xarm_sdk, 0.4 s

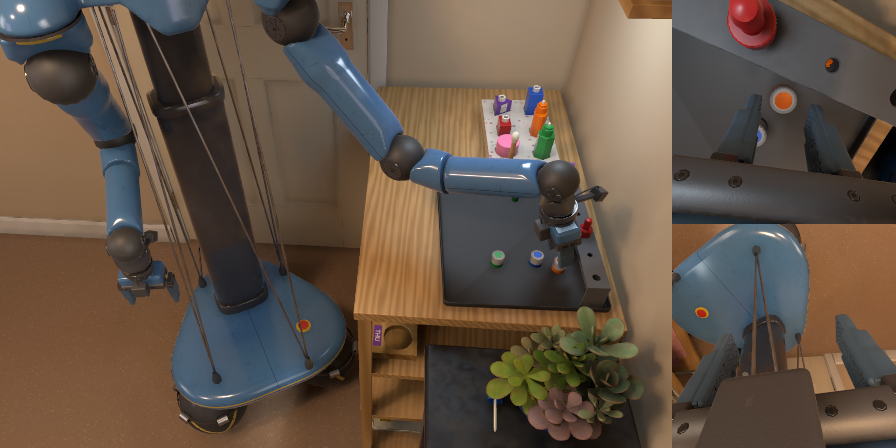R 148 -225 727, -14 2 -99, -35 -94 3, 94. L 547 608 882, 7 25 -97, 97 -26 0, 42. Base. Camera 1098 -107 1821, -65 25 -72, 40 91 -5
right.set_servo_cartesian([147.6, -224.6, 726.9, 178.3, 7.8, -20.6])
right.set_gripper_position(850)
left.set_servo_cartesian([547.2, 608.2, 882.3, -180.0, -15.0, 74.9])
left.set_gripper_position(379)
base.move(0.0, 0.0, 0.0)

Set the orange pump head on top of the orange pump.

right.set_servo_cartesian([147.8, -224.7, 726.6, 178.3, 7.8, -20.6])
left.set_servo_cartesian([547.2, 609.5, 879.2, -179.9, -15.0, 74.8])
base.move(0.0, -0.1, 0.0)
